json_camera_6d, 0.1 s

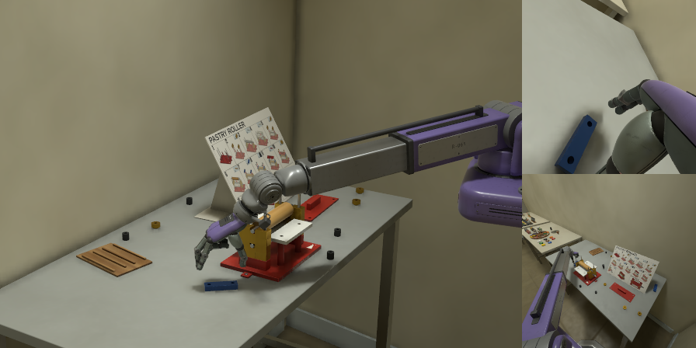R -101 226 2040, -3 91 42, -99 4 -16, 93, tips 15 -8 122, 23 101 120, 6 103 123, -9 31 78, -18 32 70. Base. Camera 1800, 1 -95 -32
{"arm": {"position": [-0.101, 0.226, 2.040], "rotation": [0.160, 0.417, -0.895, -0.987, 0.037, -0.159], "gripper": 0.093, "thumb": [0.015, -0.008, 0.122], "index": [0.023, 0.101, 0.120], "middle": [0.006, 0.103, 0.123], "ring": [-0.009, 0.031, 0.078], "little": [-0.018, 0.032, 0.070]}, "base": [0.000, 0.000, 0.000]}

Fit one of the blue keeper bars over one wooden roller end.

{"arm": {"position": [-0.102, 0.255, 2.043], "rotation": [0.160, 0.417, -0.895, -0.987, 0.037, -0.159], "gripper": 0.093, "thumb": [0.015, -0.008, 0.122], "index": [0.023, 0.101, 0.120], "middle": [0.006, 0.103, 0.123], "ring": [-0.009, 0.031, 0.078], "little": [-0.018, 0.033, 0.071]}, "base": [0.000, 0.000, 0.000]}
